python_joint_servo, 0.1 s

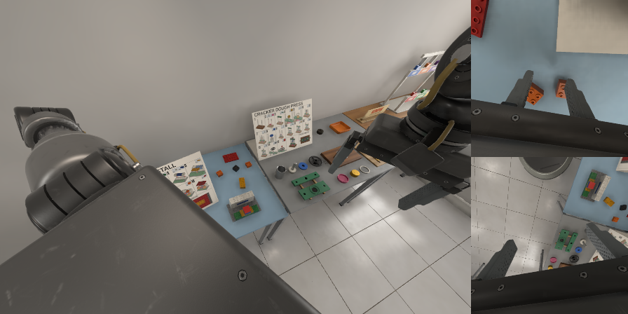R joints 156 3 -128 118 -29 44 -152, 383 -50 551, 0 0 -100, 0 100 0, 110. L joints 6 85 -125 78 33 8 -115, -19 698 57, 8 -5 -100, -52 -85 0, 50. Torso joints 835. Base. Camera 111 49 807, 50 40 -77, 62 -78 0
right.servo_j([2.717, 0.044, -2.232, 2.064, -0.508, 0.771, -2.655])
right.gripper.move(0.110)
left.servo_j([0.111, 1.487, -2.175, 1.353, 0.581, 0.148, -1.998])
left.gripper.move(0.050)
torso.move(0.835)
base.move(0.000, 0.000, 0.000)

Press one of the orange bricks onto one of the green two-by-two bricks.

right.servo_j([2.716, 0.042, -2.233, 2.061, -0.508, 0.772, -2.657])
left.servo_j([-0.026, 1.444, -2.170, 1.353, 0.703, 0.086, -1.985])
